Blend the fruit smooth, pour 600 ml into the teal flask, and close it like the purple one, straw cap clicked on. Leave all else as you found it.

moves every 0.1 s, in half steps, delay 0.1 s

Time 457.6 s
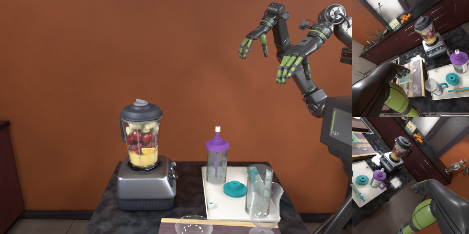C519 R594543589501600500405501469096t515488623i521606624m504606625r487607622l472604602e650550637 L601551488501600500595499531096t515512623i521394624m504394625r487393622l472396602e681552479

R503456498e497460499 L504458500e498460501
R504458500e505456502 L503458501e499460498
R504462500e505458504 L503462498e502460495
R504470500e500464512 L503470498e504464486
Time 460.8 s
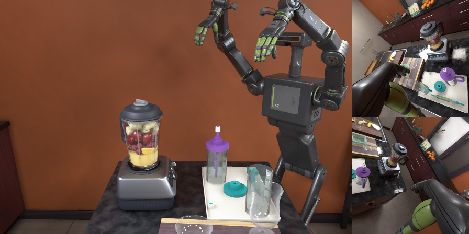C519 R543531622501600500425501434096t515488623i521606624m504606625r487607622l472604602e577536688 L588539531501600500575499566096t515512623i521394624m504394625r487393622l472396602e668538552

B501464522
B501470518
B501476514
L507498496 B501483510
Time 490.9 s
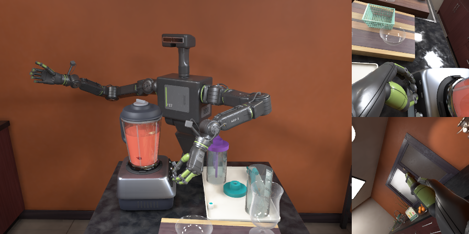C519 R325567618491481402404477514000t564595579i523580605m505585611r487579606l468569591e395619713 L501645491429568516484462591022t515470623i524434625m506433625r490457556l478458551e593592551

R562502394485480494500e492556404
R570502395488480495500e498548407
R574502399488480495500e503540411 Lt505478493
R577504404491478496500e507534418
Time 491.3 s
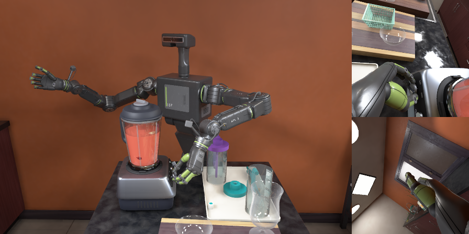C519 R338568595504471404402482502000t564595579i523580605m505585611r487579606l468569591e393631693 L501645491429568516484462591022t515470624i524434625m506433625r490457556l478458551e594591551

R582504409495478496500e510526423
R586506411498480497500e513522429 Lt505478493i498512497
R588510416499480498500
R590514420499478498500
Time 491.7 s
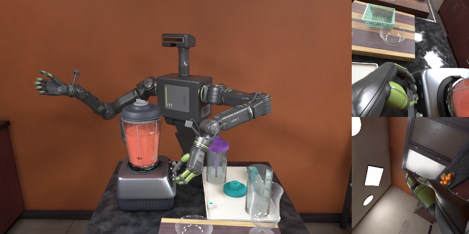C519 R356569574517466408402486487000t564595579i523580605m505585611r487579606l468569591e395637676 L501645491428568516484462591022t515471624i524434625m506433625r490457556l478458551e594591551

R595516424501478497500 Lt505480493i498511497m500512494
R598520429503480498500 Lt504481494
R598524434504480500500e522514453 Lt504482494i498510497m500512495
R598528438504480500500e521512459 Lt504481494
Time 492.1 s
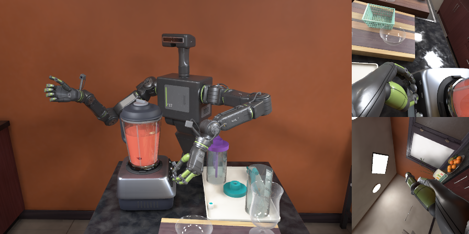C519 R378573557531466411405487471000t564595579i523580605m505585611r487579606l468569591e400642663 L501645491428568516484462591023t516471624i524434625m507433625r490457556l478458551e594591551

R601534443506480499500 Lt504480494
R602538450509480500500 Lt505479493i498511497
R603542454509480500500
R601546460510482501500
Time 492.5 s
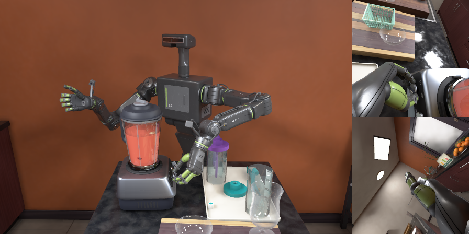C519 R401581544544470415410490457000t564595579i523580605m505585611r487579606l468569591e406645654 L501645491428568516484462591023t516471624i523434625m507433625r490457556l478458551e594592551

R599552468510482501500e526516481
R597556473512482500500e524516486
R593556478513484502500e526518485
R586554482513486502500e526516485
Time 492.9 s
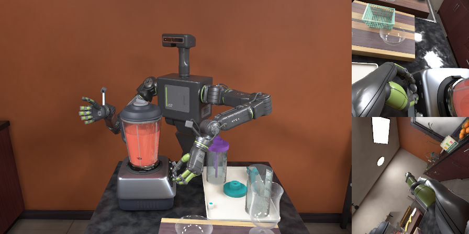C519 R423593535556477420417493444000t564595579i523580605m505585611r487579606l468569591e413650649 L501645491428568516484462591023t516471624i523434625m507433625r490457556l478458551e594591551

R566542486509488500500e521512488
R542526493504492500500e514506492
R521514500
R504502503
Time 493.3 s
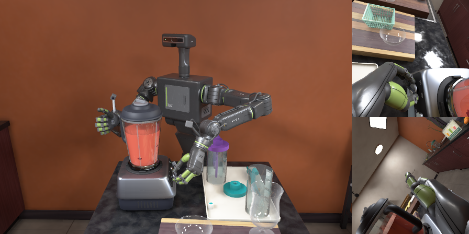C519 R439603532563483424423497437000t564595579i523580605m505585611r487579606l468569591e418653647 L501645491428568516484462591023t516471624i523434625m507433625r490457556l478458551e594591551

hold
hold
hold
hold
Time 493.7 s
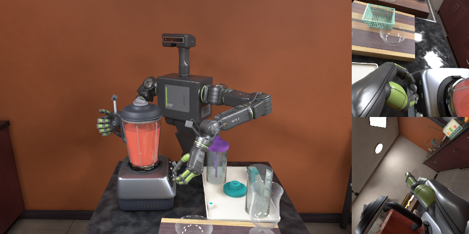C519 R439603531563483424423497437000t564595579i523580605m505585611r487579606l468569591e418653647 L501645491428568516484462591023t516471624i523434625m507433625r490457556l478458551e594591551

R498496505
R498496508
hold
hold
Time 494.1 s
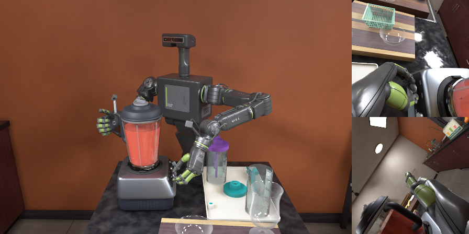C519 R439603532563483424423497437000t564595579i523580605m505585611r487579606l468569591e418653647 L501645491428568516484462591023t516471624i523434625m507433625r490457556l478458551e594591551

hold
hold
hold
hold
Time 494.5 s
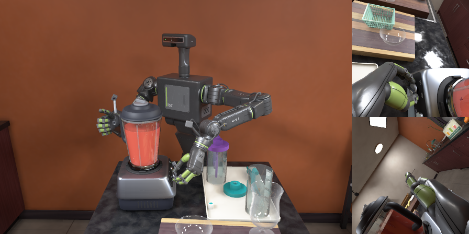C519 R439603532563483424423497437000t564595579i523580605m505585611r487579606l468569591e418653647 L501645491428568516484462591023t516471624i523434625m507433625r490457556l478458551e594591551

hold
hold
hold
hold
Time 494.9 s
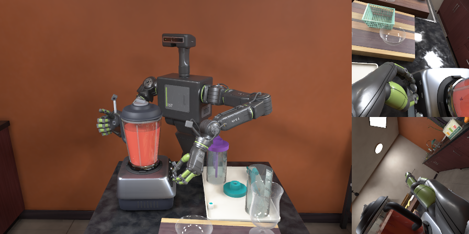C519 R439603532563483424423497437000t564595579i523580605m505585611r487579606l468569591e418653647 L501645491428568516484462591023t516471624i523434625m507433625r490457556l478458551e594591551

hold
hold
hold
hold
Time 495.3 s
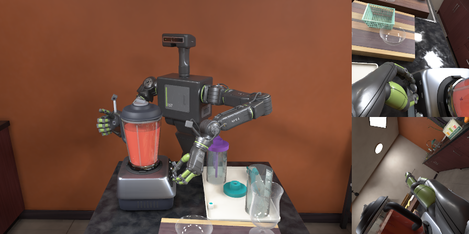C519 R439603532563483424423497437000t564595579i523580605m505585611r487579606l468569591e418653647 L501645491428568516484462591023t516471624i523434625m507433625r490457556l478458551e594591551

hold
hold
Lt504479493m499513494
hold
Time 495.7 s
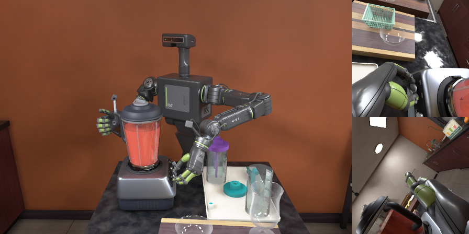C519 R439603532563483424423497437000t564595579i523580605m505585611r487579606l468569591e418653647 L501645491428568516484462591023t516471624i523434625m507433625r490457556l478458551e594591551

hold
hold
hold
hold
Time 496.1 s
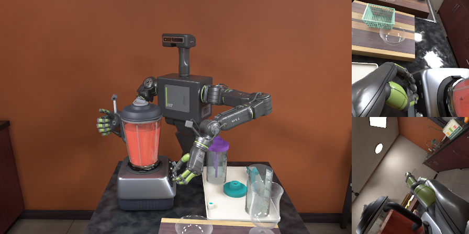C519 R439603532563483424423497437000t564595579i523580605m505585611r487579606l468569591e418653647 L501645491428568516484462591023t516471624i523434625m506433625r490457556l478458551e594591551

hold
hold
hold
hold
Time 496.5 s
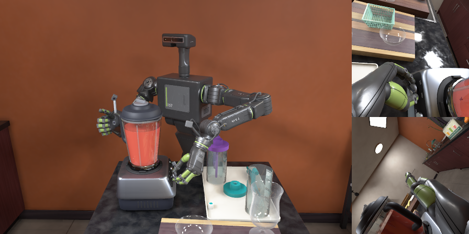C519 R439603532563483424423497437000t564595579i523580605m505585611r487579606l468569591e418653647 L501645491428568516484462591023t516471624i523434625m506433625r490457556l478458551e594591551

hold
hold
hold
hold
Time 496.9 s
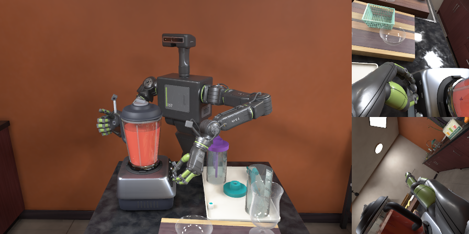C519 R439603532563483424423497437000t564595579i523580605m505585611r487579606l468569591e418653647 L501645491428568516484462591023t516471624i523434625m506433625r490457556l478458551e594591551

hold
hold
hold
hold
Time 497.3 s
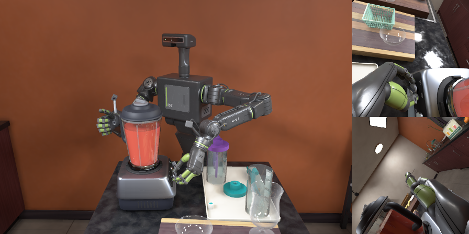C519 R439603532563483424423497437000t564595579i523580605m505585611r487579606l468569591e418653647 L501645491428568516484462591023t516471624i523434625m506433625r490457556l478458551e594591551

hold
hold
hold
hold
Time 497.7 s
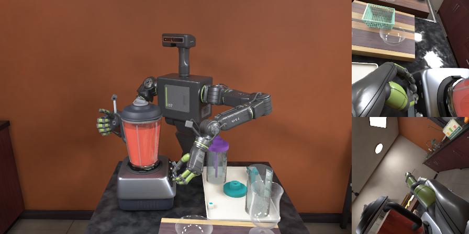C519 R439603532563483424423497437000t564595579i523580605m505585611r487579606l468569591e418653647 L501645491428568516484462591023t516471624i523434625m506433625r490457556l478458551e594591551

hold
hold
hold
hold
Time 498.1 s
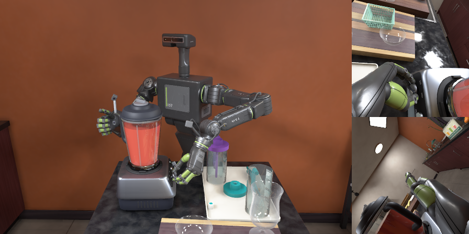C519 R439603532563483424423497437000t564595579i523580605m505585611r487579606l468569591e418653647 L501645491428568516484462591023t516471624i523434625m506433625r490457556l478458551e594591551

hold
hold
hold
hold
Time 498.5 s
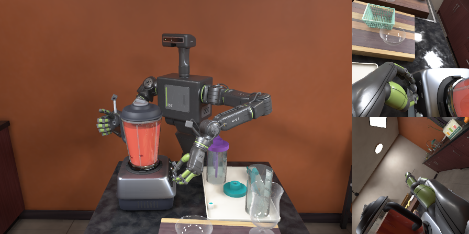C519 R439603532563483424423497437000t564595579i523580605m505585611r487579606l468569591e418653647 L501645491428568516484462591023t516471624i523434625m506433625r490457556l478458551e594591551

hold
hold
hold
hold
